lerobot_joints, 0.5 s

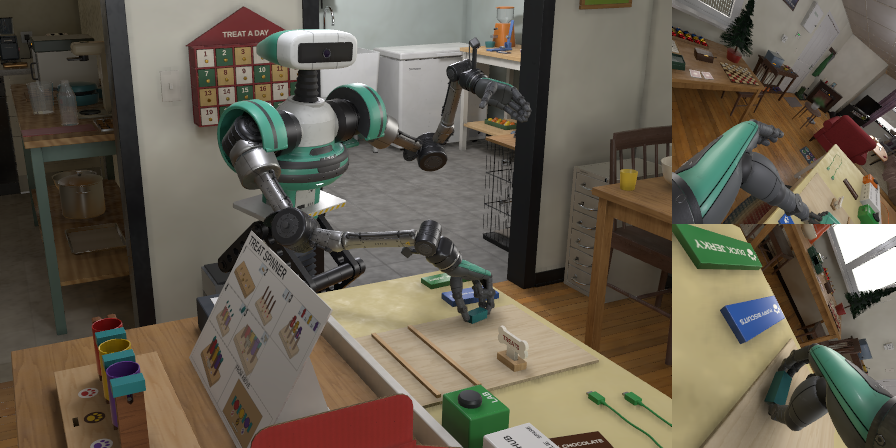R joints 54 13 -30 61 56 -66 -70, 649 -73 826, 33 -7 -94, 19 98 0, 44, tips 15 17 124, 24 76 125, 6 77 125, -10 41 61, -21 40 55. L joints 30 55 22 129 65 -82 95, 475 313 1220, 55 -74 -38, -77 -63 12, 96, tips 15 12 123, 21 -106 124, 4 -106 125, -13 -107 122, -28 -104 102. Torso joints 240. Base. Camera 1494 -1475 1592, -64 70 -32, 74 67 -1
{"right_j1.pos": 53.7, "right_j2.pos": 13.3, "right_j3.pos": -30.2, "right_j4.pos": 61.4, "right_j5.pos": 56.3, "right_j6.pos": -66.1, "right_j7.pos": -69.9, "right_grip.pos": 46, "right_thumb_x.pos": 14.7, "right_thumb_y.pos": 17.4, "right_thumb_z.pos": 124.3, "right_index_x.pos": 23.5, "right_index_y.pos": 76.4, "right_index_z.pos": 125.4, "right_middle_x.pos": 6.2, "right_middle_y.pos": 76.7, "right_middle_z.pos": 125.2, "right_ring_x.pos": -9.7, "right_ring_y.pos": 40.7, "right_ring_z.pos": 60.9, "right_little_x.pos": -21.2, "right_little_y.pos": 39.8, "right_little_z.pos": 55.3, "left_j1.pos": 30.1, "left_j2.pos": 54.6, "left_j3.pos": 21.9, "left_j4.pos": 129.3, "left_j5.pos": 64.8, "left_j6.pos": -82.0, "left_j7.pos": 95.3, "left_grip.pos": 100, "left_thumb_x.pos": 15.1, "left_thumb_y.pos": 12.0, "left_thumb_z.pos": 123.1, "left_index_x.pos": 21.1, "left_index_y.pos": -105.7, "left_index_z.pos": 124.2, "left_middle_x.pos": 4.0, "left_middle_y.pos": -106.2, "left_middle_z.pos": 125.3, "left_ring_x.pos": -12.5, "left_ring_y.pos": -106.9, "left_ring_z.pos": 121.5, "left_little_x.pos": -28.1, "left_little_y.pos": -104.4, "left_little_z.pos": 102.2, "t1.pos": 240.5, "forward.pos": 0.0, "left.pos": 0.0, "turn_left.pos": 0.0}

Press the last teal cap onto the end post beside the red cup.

{"right_j1.pos": 55.2, "right_j2.pos": 13.9, "right_j3.pos": -30.0, "right_j4.pos": 63.9, "right_j5.pos": 56.1, "right_j6.pos": -68.9, "right_j7.pos": -67.5, "right_grip.pos": 31, "right_thumb_x.pos": 19.1, "right_thumb_y.pos": 62.4, "right_thumb_z.pos": 107.0, "right_index_x.pos": 21.4, "right_index_y.pos": 50.9, "right_index_z.pos": 119.2, "right_middle_x.pos": 5.5, "right_middle_y.pos": 53.1, "right_middle_z.pos": 117.2, "right_ring_x.pos": -9.6, "right_ring_y.pos": 41.6, "right_ring_z.pos": 57.3, "right_little_x.pos": -21.2, "right_little_y.pos": 40.8, "right_little_z.pos": 52.7, "left_j1.pos": 30.1, "left_j2.pos": 54.6, "left_j3.pos": 21.9, "left_j4.pos": 129.3, "left_j5.pos": 64.7, "left_j6.pos": -82.0, "left_j7.pos": 95.3, "left_grip.pos": 100, "left_thumb_x.pos": 15.1, "left_thumb_y.pos": 12.0, "left_thumb_z.pos": 123.1, "left_index_x.pos": 21.1, "left_index_y.pos": -105.6, "left_index_z.pos": 124.2, "left_middle_x.pos": 4.0, "left_middle_y.pos": -106.2, "left_middle_z.pos": 125.3, "left_ring_x.pos": -12.5, "left_ring_y.pos": -106.9, "left_ring_z.pos": 121.5, "left_little_x.pos": -28.1, "left_little_y.pos": -104.4, "left_little_z.pos": 102.2, "t1.pos": 240.5, "forward.pos": 0.1, "left.pos": 0.1, "turn_left.pos": 0.0}
